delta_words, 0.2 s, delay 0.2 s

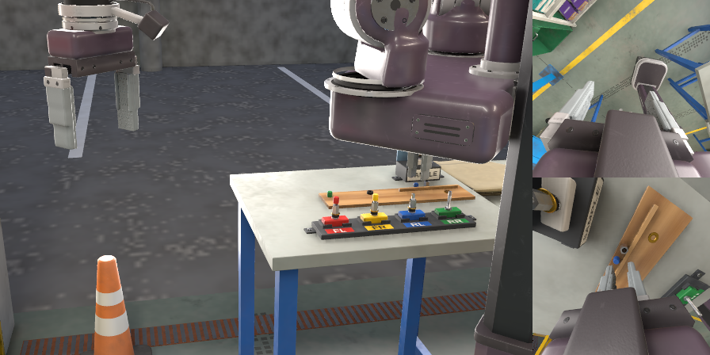R 391 510 1515, 0 100 0, 76 0 -65, 24. L -207 205 768, 0 100 0, 53 0 85, 94. Base. Camera 562, 0 33 94, 100 -1 0

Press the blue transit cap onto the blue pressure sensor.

R right 1 down 2 away 5 ccw 1 L right 0 B500500500
